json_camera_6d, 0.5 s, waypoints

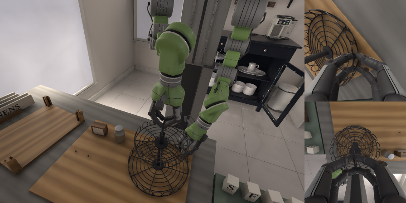R 39 67 517, -6 81 59, -94 -25 24, 0, tips 18 -10 145, 18 5 142, -18 10 145, -18 -5 142. L 139 222 698, -43 82 37, 79 14 59, 0, tips 18 7 145, 18 -6 146, -18 -6 146, -18 8 146. Base. Camera 614, 6 -81 -59
{"right": {"position": [0.039, 0.067, 0.517], "rotation": [-0.345, 0.535, -0.772, -0.937, -0.251, 0.245], "gripper": 0.000, "thumb": [0.018, -0.010, 0.145], "index": [0.018, 0.005, 0.142], "middle": [-0.018, 0.010, 0.145], "ring": [-0.018, -0.005, 0.142]}, "left": {"position": [0.139, 0.222, 0.698], "rotation": [-0.433, -0.549, 0.715, 0.794, 0.142, 0.591], "gripper": 0.000, "thumb": [0.018, 0.007, 0.145], "index": [0.018, -0.006, 0.146], "middle": [-0.018, -0.006, 0.146], "ring": [-0.018, 0.008, 0.146]}, "base": [0.000, 0.000, 0.000]}

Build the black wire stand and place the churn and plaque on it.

{"right": {"position": [0.041, 0.051, 0.505], "rotation": [0.075, 0.590, -0.804, -0.996, -0.002, -0.094], "gripper": 0.005, "thumb": [0.018, -0.014, 0.145], "index": [0.018, 0.010, 0.143], "middle": [-0.018, 0.014, 0.145], "ring": [-0.018, -0.011, 0.143]}, "left": {"position": [0.139, 0.221, 0.697], "rotation": [-0.438, -0.550, 0.711, 0.790, 0.142, 0.597], "gripper": 0.000, "thumb": [0.018, -0.004, 0.139], "index": [0.019, 0.018, 0.130], "middle": [-0.017, 0.018, 0.130], "ring": [-0.017, -0.012, 0.136]}, "base": [0.000, 0.000, 0.000]}
